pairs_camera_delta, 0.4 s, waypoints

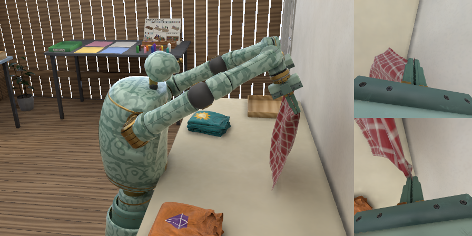R 433 -30 1355, 47 87 15, 86 -40 -32, 2. L 496 -169 1681, 50 62 60, 86 -39 -32, 2. Base. Camera 919, -3 -92 -40

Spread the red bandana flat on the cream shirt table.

R: position x=+4 y=+27 z=+12 rotation rx=+0.1 ry=-1.1 rz=+2.6 grip=-2 | L: position x=+4 y=+28 z=+12 rotation rx=+0.6 ry=-1.0 rz=+2.4 grip=-2
